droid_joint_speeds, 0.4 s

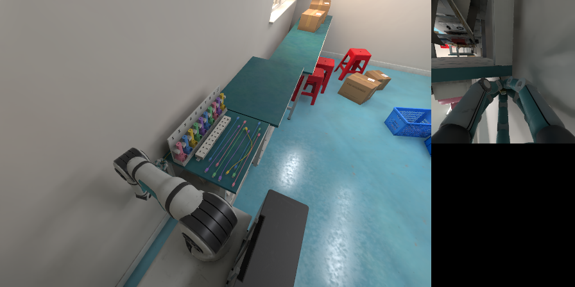R joints 10 94 74 65 -73 -47, 603 -312 15, 30 -93 -21, 61 2 79, 6, tips 0 -10 147, 10 -3 147, 7 10 147, -7 9 147, -12 -4 147. Torso joints 851. Base. Head -62 50. Camera -20 118 993, 30 -57 -76, -88 -47 0

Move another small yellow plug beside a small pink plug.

[-0.04, -0.08, 0.07, 0.12, 0.02, -0.03, 1.00, 0.000, 0.000, 0.000, 0.000, 0.000, 0.000, -0.002, 0.000, 0.000, 0.002, -0.002, -0.004, -0.001, 0.003, -0.002, 0.000, 0.000, 0.000, 0.000, 0.00, 0.00]
